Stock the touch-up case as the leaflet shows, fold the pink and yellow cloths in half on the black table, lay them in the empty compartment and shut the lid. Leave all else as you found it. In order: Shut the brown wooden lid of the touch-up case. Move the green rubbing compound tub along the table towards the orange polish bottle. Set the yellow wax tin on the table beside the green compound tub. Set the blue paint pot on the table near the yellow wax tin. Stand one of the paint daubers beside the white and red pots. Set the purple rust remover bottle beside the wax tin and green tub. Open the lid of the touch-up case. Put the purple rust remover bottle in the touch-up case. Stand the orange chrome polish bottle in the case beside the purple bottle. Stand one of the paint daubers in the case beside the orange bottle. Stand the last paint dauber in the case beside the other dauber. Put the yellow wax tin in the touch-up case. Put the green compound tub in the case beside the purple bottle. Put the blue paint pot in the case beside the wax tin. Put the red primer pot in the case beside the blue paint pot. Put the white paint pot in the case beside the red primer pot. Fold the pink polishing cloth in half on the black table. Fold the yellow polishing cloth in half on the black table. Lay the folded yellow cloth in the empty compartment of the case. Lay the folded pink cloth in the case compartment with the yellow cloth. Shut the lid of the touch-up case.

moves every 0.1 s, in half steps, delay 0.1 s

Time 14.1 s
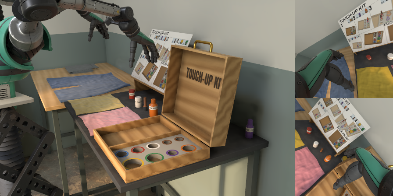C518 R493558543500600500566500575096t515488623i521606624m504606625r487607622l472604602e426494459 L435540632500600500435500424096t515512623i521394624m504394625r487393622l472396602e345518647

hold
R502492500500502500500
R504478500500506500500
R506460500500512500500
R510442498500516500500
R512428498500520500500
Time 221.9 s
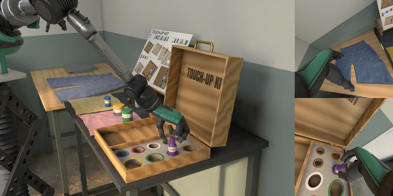C518 R517608467503600504600497501034t514522624i524571626m506571625r490540564l478540557e438496460 L366531681500600500433500425096t515512623i521394624m504394625r487393622l472396602e271511649

Rl501500501
hold
hold
Rl500499501
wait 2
R498500500e492504492
Re492504492
R500496500t501496500i500504500m500504500
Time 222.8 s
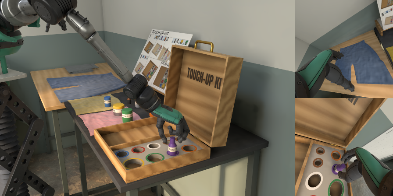C518 R517608467503600504600497501034t514522624i524571626m506571625r490540566l478539560e437497459 L366531681500600500433500425096t515512623i521394624m504394625r487393622l472396602e271511649

R500484498t501490500i500510500m500510500
R500468500
R498454504t500494500
R494450514
R487454534500502502500
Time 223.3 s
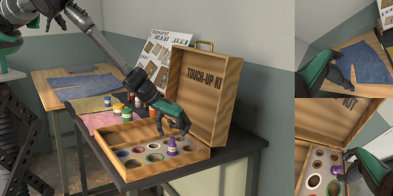C518 R517601467503600504600497501053t515513624i524581626m506581625r490540566l478539560e436492459 L366531681499600500433500425096t515512623i521394624m504394625r487393622l472396602e270511649

R480466555500504502500e501452520
R474478575500506502500
R467486585498506502500
R467490587498506502500
R467492585500506502500
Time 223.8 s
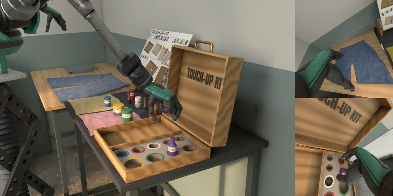C518 R511594484502600503600498497054t515512624i524581626m506581625r490540566l478539560e437480464 L366531681500600500433500425096t515512623i521394624m504394625r487393622l472396602e271511649

R467494585500506502500
R468494583498506502500
R470492583
R470492583500504502500
R469492585500506500500
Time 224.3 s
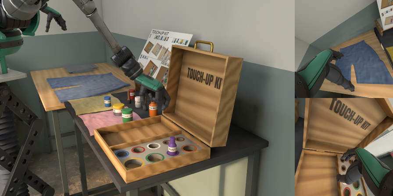C518 R503592506501600501600499492054t515512624i524581626m506581625r490540566l478539560e439479468 L366531681500600500433500425096t515512623i521394624m504394625r487393622l472396602e271511649

R469494585500506500500
R469494585500506502500e518544503
R472494583500506502500
R476496583498506502500
R484502582500506500500
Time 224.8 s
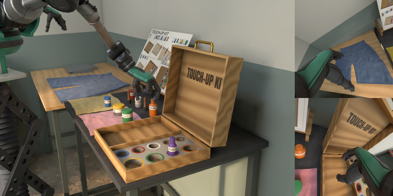C518 R495591528501600501599500486054t515512624i524581626m506581625r490540566l478539560e443489468 L366531681500600500433500425096t515512623i521394624m504394625r487393622l472396602e270511649

R494508576500510500500
R506514570500514500500
R518522573500516500500
R526528577500516500500
R530532581500516500500
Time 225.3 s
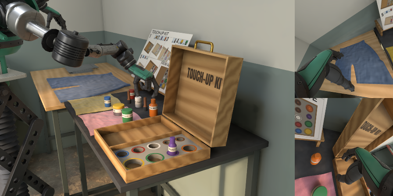C518 R496594547500600500597500476054t515512624i524581626m506581625r490540566l479539560e441530471 L366531681500600500433500425096t515512623i521394624m504394625r487393622l472396602e270511649

R530532577500516498500
R528530569500516498500
R524524555500514498500
R517516539
R511510522502504498500
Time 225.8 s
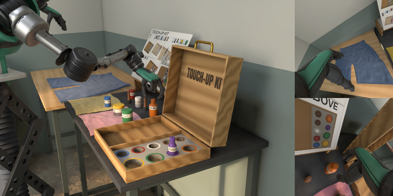C518 R503601565499600500593501463054t515512624i524581626m506581625r490540566l479539560e442548496 L366531681500600500433500425096t515512623i521394624m504394625r487393622l472396602e270511649

hold
R502500502
hold
hold
R500504500500502500500
R500510500
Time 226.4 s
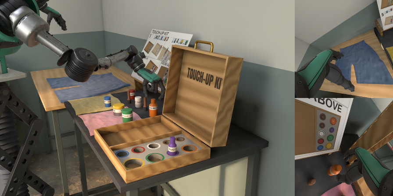C518 R504602567500600501593500462054t515512624i524581626m506581625r490540566l479539560e441549499 L366531681500600500433500425096t515512623i521394624m504394625r487393622l472396602e270511649

R498516502
R498520502
R498526502e500502504
R498528500
R500528500
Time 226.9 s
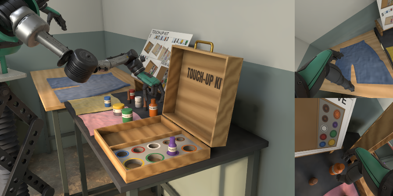C518 R504608567500600500592500461054t515512624i524581626m506581625r490540566l479539560e441550501 L366531681500600500433500425096t515512623i521394624m504394625r487393622l472396602e270511649

R498528502
R498526502498500500500
R498522502
R500516502
R500510500
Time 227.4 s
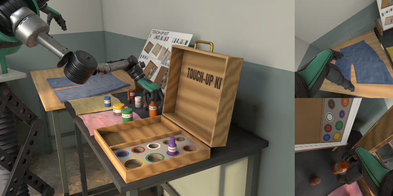C518 R503614567500600499592500461054t515512624i524581626m506581625r490540566l479539560e440552502 L366531681500600500433500425096t515512623i521394624m504394625r487393622l472396602e270511649

hold
hold
hold
Rt500507500i500495500m500495500
hold
Ri500494500m500495500
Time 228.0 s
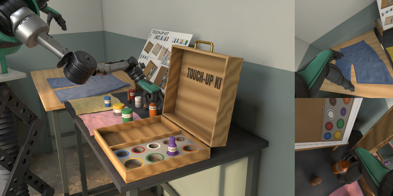C518 R503615567500600500592500461048t515516624i524579626m506579625r490540566l479539560e440552503 L366531681500600500433500425096t515512623i521394624m504394625r487393622l472396602e270511649

Rt500504500i500494500m500495500
Rt500503500i500494500m500495500
Rt500504500i500494500m500495500
Rt500501500m500495500
Rt500499500i499499500m500495500
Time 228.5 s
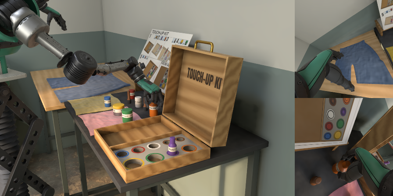C518 R503615567500600500592500461035t515520625i524571626m506571626r490540566l479539560e440552503 L366531681500600500433500425096t515512623i521394624m504394625r487393622l472396602e270511649

Rt500502499i499497499m500499499
Rt501509499i499495499m500498499r500500499l500500499
Rt501515497i499493498m500496498r500500497l501500497
Rt501517497i499491498m500494498
Rt501515497r500500497l501501497
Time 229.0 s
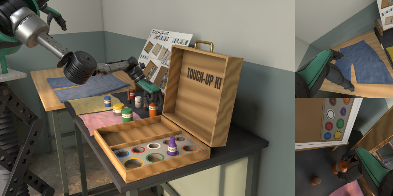C518 R503615567500600500592500461033t515521624i524570626m506569625r490540564l479539558e440552503 L366531681500600500433500425096t515512623i521394624m504394625r487393622l472396602e270511649

Rr500500497
Rr500500497l500500498
Rr500500497l500500498
hold
Rr500501497l500501498
hold
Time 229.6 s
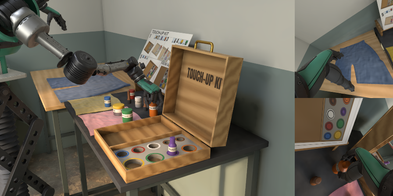C518 R503615567500600500592500461033t515521624i524570626m506569625r490540560l479540554e439552503 L366531681500600500433500425096t515512623i521394624m504394625r487393622l472396602e270511649

R500492500
R500480500r500501499l500501498
R498470496
R494464492
R485458476500502500500r499501499
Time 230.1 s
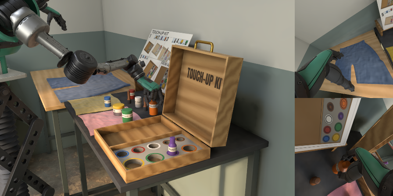C518 R503612567500600500592500461033t515521624i524570626m506569625r490541557l478541551e440551502 L366531681500600500433500425096t515512623i521394624m504394625r487393622l472396602e270511649

R471450457
R464448441500502500500
R464452433502502500500e502462420
R472462431500504500500e502454424
R484470431500504502500
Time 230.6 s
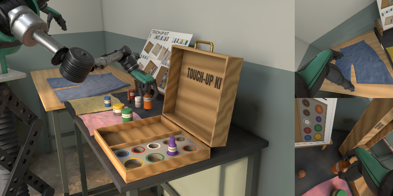C518 R497600556501600500592500460033t515521624i524569626m506569625r490542556l478541551e440546487 L366531681500600500433500425096t515512623i521394624m504394625r487393622l472396602e271511649

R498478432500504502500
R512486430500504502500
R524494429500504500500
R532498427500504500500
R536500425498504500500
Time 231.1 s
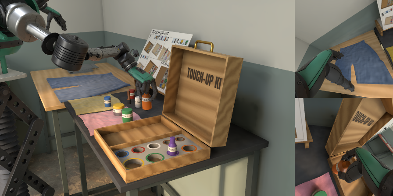C518 R497595538500600501590500456033t515521624i524569626m506569625r490542556l478541551e440532471 L366531681500600500433500425096t515512623i521394624m504394625r487393622l472396602e270511649

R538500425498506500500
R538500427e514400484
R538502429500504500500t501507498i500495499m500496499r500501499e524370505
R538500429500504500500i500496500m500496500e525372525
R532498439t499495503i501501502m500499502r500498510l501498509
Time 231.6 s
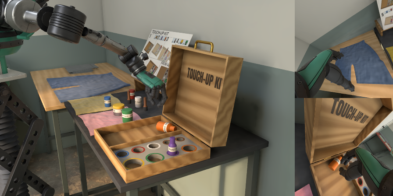C518 R507596519500600500588500453011t516536621i523560624m506563623r490542556l478541551e443509466 L366531681500600500433500425096t515512623i521394624m504394625r487393622l472396602e271511649

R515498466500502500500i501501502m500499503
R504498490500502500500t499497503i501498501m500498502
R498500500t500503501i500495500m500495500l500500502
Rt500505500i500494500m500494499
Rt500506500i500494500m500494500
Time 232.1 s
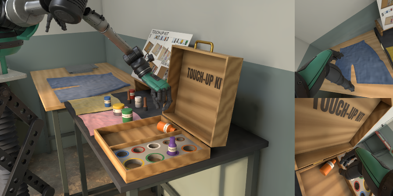C518 R511596511500600500587500451010t515533625i524558626m506559626r490540566l479539559e445497469 L366531681500600500433500425096t515512623i521394624m504394625r487393622l472396602e271512649

Rt500505500i500494500m500495500
Rt500504500m500495500
Rt499500501i500502501m500496499
Rt499486503i500517503m499491490
Rt499467502i497538502m499487471
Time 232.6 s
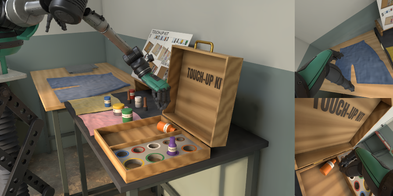C518 R511596511500600500587500451000t515539625i524551626m506551625r490540566l479539560e445498469 L366531681500600500433500425096t515512623i521394624m504394625r487393622l472396602e271512649

Rt500458498i494542499m499493458
Rt501464496i494533497m501502464
Ri495519496m501504482
Rt500490498i496512496m501502495
Rm500501497
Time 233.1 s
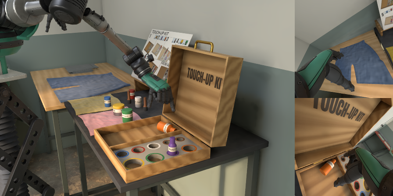C518 R511596511500600500587500451064t515491624i518599626m506542577r490540566l479539560e445498469 L366531681500600500433500425096t515512623i521394624m504394625r487393622l472396602e271512649

hold
hold
hold
Rt500502501i500498501
R500500500500496500500t500511502i500488502
R502502500500490500500t500516501i500483501
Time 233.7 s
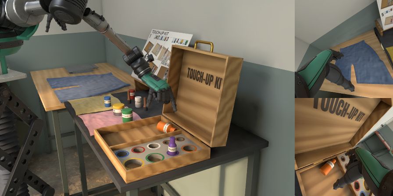C518 R511596511500600500587500451070t515489623i515604624m506543574r490540566l479539560e445498469 L366531681500600500433500425096t515512623i521394624m504394625r487393622l472396602e271512649

R502504502500484500500t500512500i500487500
R502506502500480500500t500507500i500490500
R502506504500474500500i500489500
R504508504500472500500t500503498i500487500
R504508506500472500500t500508500i500488500
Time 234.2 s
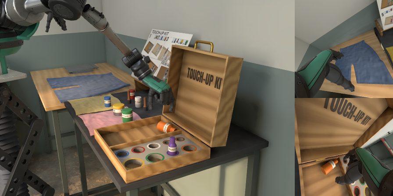C518 R511597511500600500594500467043t515504625i515580625m506543574r490540566l479539560e445494469 L366531681500600500433500425096t515512623i521394624m504394625r487393622l472396602e271512649

R504508504500470500500t500511500i500488500
R502508504500470500500t500511500i500495500
R504508504500470498500t500510500i500495500
R502510504500472500500t500510500i500496500
R504508504500472500500t500511500
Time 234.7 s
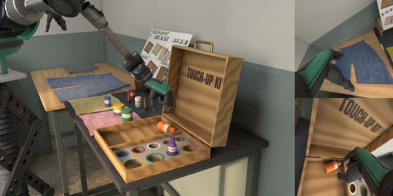C518 R512600513500600500600500493021t515519625i515568626m506543574r490540566l479539560e445492470 L366531681500600500433500425096t515512623i521394624m504394625r487393622l472396602e271512649

R504508504500472500500t500503499i500495499
R504508504500470500500t500501500i499499500
R504508504500470500500t500501500i500499500e504498506
R502508504500472500500t501506499i501496499m500501499r500500499l500500499e504498506
R504510506500472500500t500502500i500501500m500501501r501500500l501500500e504506504
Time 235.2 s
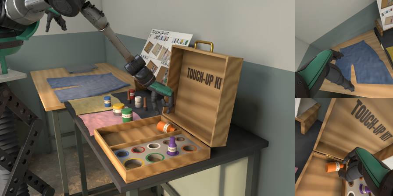C518 R513602514500600500598500519013t515526624i515565625m506543574r490540566l479539560e445492470 L366531681500600500433500425096t515512623i521394624m504394625r487393622l472396602e271512649

R504512506500472498500t500501500i499502500e504512502
R504514506500470498500r500500501l500500501
R504514506500470500500
R504514506500472500500
R504514506500472500500
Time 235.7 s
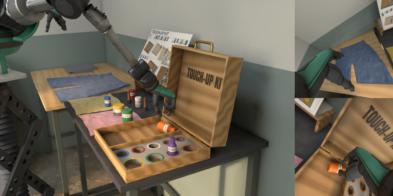C518 R514605515500600500590500544012t515528624i515566625m506544575r490540566l479539560e446494472 L366531681500600500433500425096t515512623i521394624m504394625r487393622l472396602e271512649

R502514506500472500500
R502512504500472500500
R502510502502472500500
R502510502500476500500
R502514502500486500500
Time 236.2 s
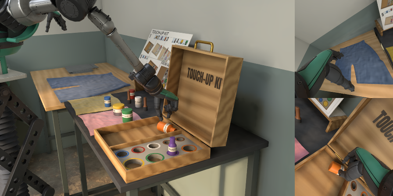C518 R514609516500600500576500565012t515528624i515566625m506544575r490540566l478539560e449496476 L366531681500600500433500425096t515512623i521394624m504394625r487393622l472396602e271512649

R500516502
R500516498
R500512498
hold
R500502500
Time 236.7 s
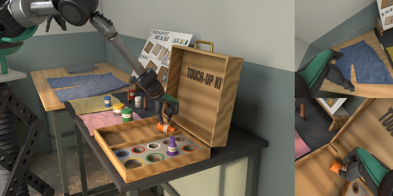C518 R515612516500600500573500568012t515528624i515566625m506544575r490540566l478539560e450499477 L366531681500600500433500425096t515512623i521394624m504394625r487393622l472396602e271512649

hold
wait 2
R498502498
R498506498
R498508498
R500508498
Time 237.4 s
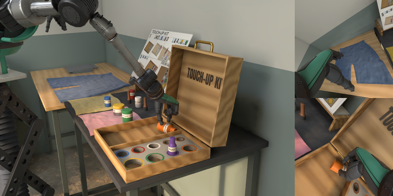C518 R514613516500600500574500568012t515528624i515566625m506544575r490540566l478539560e450500476 L366531681500600500433500425096t515512623i521394624m504394625r487393622l472396602e271512649

R500508498
R500508498
R500508500
R500500500i500499500
hold
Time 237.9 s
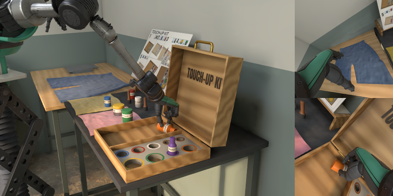C518 R515615516500600500574500568012t515528624i515566625m506544575r490540566l478539560e450502476 L366531681500600500433500425096t515512623i521394624m504394625r487393622l472396602e271512649

hold
hold
hold
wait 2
R498500498
R496500498
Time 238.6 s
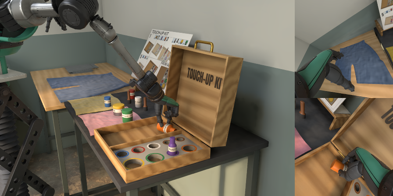C518 R514615516500600500574500568012t515528624i515565625m506544575r490540566l478539560e450502476 L366531681500600500433500425096t515512623i521394624m504394625r487393622l472396602e271512649

R492500496
R490502494
R486502494
R484500492
R484500492
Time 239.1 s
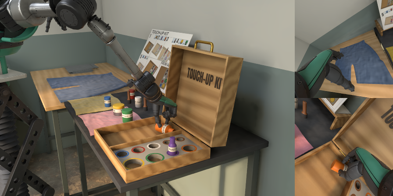C518 R512615515500600500574500568012t515528624i515566625m506544575r490540566l478539560e449501474 L366531681500600500433500425096t515512623i521394624m504394625r487393622l472396602e271512649

R486502492
R486500492
R484500492i500499500
R484500492
R484500492
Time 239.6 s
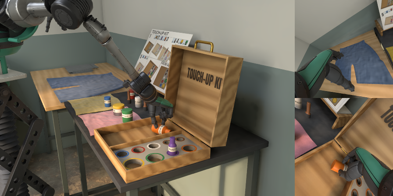C518 R508615513500600500574500568012t515528624i515566625m506544575r490540566l478539560e446501470 L366531681500600500433500425096t515512623i521394624m504394625r487393622l472396602e271512649

R484502492
R486502494i499498500
R490500494
R492500496
hold
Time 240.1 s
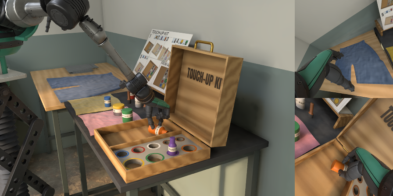C518 R505615511500600500573500568011t515528624i515565626m506544575r490540566l478539560e444501467 L366531681500600500433500425096t515512623i521394624m504394625r487393622l472396602e271512649

hold
Ri500499500
R500498498t500495500i500505500
R500494498t500493500i500508500
R500488498i500508499
R504486496i500504500
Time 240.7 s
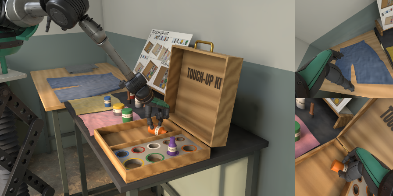C518 R505614511500600500573500568017t515524624i515569626m506544575r490540566l478539560e444500467 L366531681500600500433500425096t515512623i521394624m504394625r487393622l472396602e271512649

R510488492500496500500i500501500
R514494486500494500500i500499500
R518498485500492500500
R519500483500492500500
R521500483500494500500
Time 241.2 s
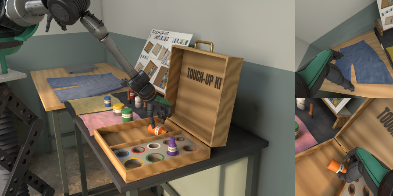C518 R508612509500600500571500570022t515521624i515573625m506544575r490540566l478539560e445498469 L366531681500600500433500425096t515512623i521394624m504394625r487393622l472396602e271512649

R521502483500494500500
R518504485500494500500
R514508486500494500500
R510510490500496500500
R504514494
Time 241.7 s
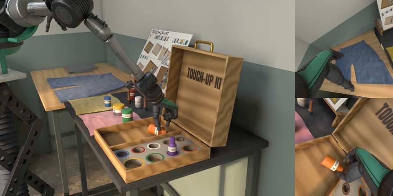C518 R512613504500600500567500574022t515521624i515572625m506544575r490540566l478539560e447501471 L366531681500600500433500425096t515512623i521394624m504394625r487393622l472396602e271512649

R502510498
R500508500
hold
hold
hold
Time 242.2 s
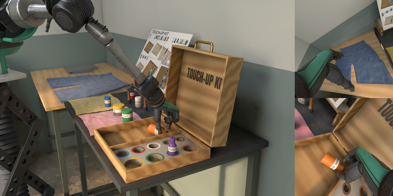C518 R513616503500600500566500575022t515521624i515572625m506544575r490540566l478539560e447504471 L366531681500600500433500425096t515512623i521394624m504394625r487393622l472396602e271512649

R500502500
R500504500
R500506500
R498510500500502500500
R498512502
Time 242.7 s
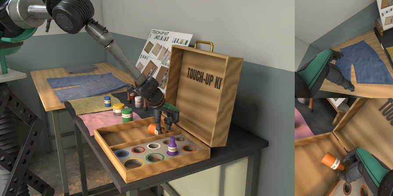C518 R513617504500600500566500575022t515521624i515572625m506544575r490540566l478539560e447504471 L366531681500600500433500425096t515512623i521394624m504394625r487393622l472396602e271512649

R500512502500502500500
R500510500
R498510500500502500500
hold
R500504500e504498508
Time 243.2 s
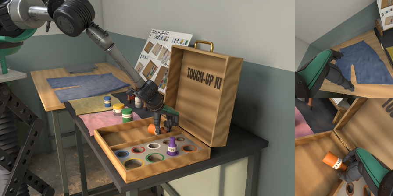C518 R513620504500600500568500574022t515521624i515572625m506544575r490540566l478539560e447507471 L366531681500600500433500425096t515512623i521394624m504394625r487393622l472396602e271512649

hold
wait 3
Rt500502500i500498500
Rt500505500i500496500
Ri500496500
Rt500504500i500496500
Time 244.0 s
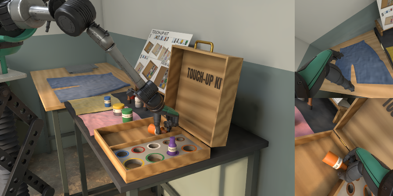C518 R513620504500600500568500574019t515523624i515571625m506544575r490540566l478539560e448506472 L366531681500600500433500425096t515512623i521394624m504394625r487393622l472396602e271511649

Rt500504500i500495500
hold
Rt500504500i500495500
Rt500504500i500495500
Ri500495500
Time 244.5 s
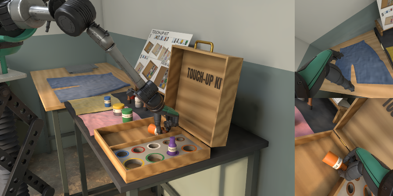C518 R513620504500600500568500574010t515529624i516565626m506544575r490540566l478539560e448506472 L366531681500600500433500425096t515512623i521394624m504394625r487393622l472396602e271511649

Rt500501499i500497499m500500499
Rt500506498i500494498m500500498r500500498l501500498
Rt500509497i501492497m500500497r500500497l501500497
Ri501493498m500500497r500500497
Ri501493498m500500497r500500497l501500497
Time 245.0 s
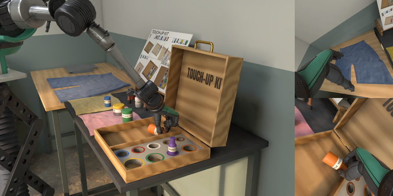C518 R513620504500600500568500574008t515530624i515562625m506544573r490540565l479539558e448506472 L366531681500600500433500425096t515512623i521394624m504394625r487393622l472396602e271511649

Rt501508498m500500497r500500497
Ri501492498m500500497r500500497l500500498
Rm500500497r500500497l500500498
hold
Rm500500497r500501497l500501498
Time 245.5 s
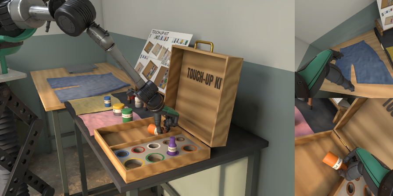C518 R513620504500600500568500574008t515530624i515562625m506544568r490540560l479539554e448506472 L366531681500600500433500425096t515512623i521394624m504394625r487393622l472396602e271511649

hold
R500498500m500500497l500501498
R498494502
R498490502m500501498r500501499l500501499
R496488504
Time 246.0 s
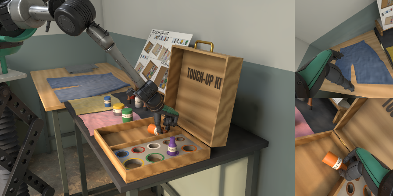C518 R513619504500600500568500574008t515530624i515562625m506545564r490541557l479541552e447506472 L366531681500600500433500425096t515512623i521394624m504394625r487393622l472396602e271511649

R496486504
R494482504m500500499r499501499
R494482506
R494482506
R492484506
